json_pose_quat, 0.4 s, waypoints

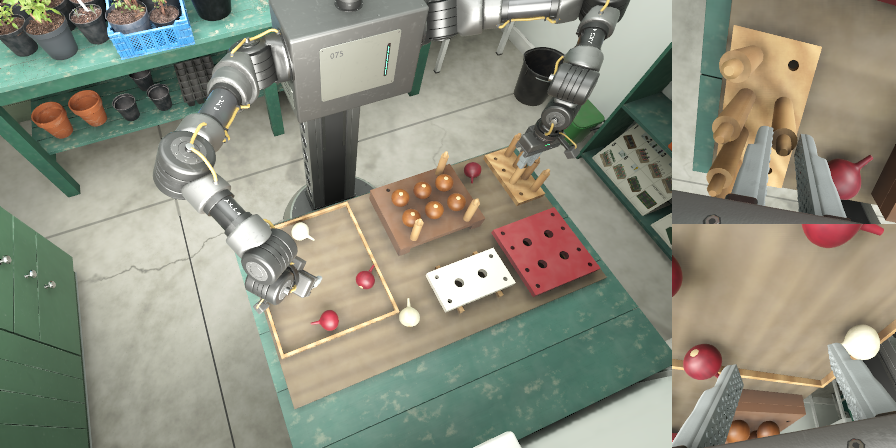R 534 -302 133, -32 39 -86, -78 -63 0, 68. L 436 408 127, 0 0 -100, 1 -100 0, 19. Base. Camera 910 -359 1068, -45 17 -88, 36 93 0
{"right": {"position": [0.534, -0.302, 0.133], "rotation": [0.112, -0.871, 0.417, 0.236], "gripper": 0.068}, "left": {"position": [0.436, 0.408, 0.127], "rotation": [0.001, 1.000, 0.005, -0.002], "gripper": 0.019}, "base": [0.000, 0.000, 0.000]}

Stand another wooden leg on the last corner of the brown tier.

{"left": {"position": [0.436, 0.408, 0.124], "rotation": [-0.003, 1.000, 0.005, 0.000]}}
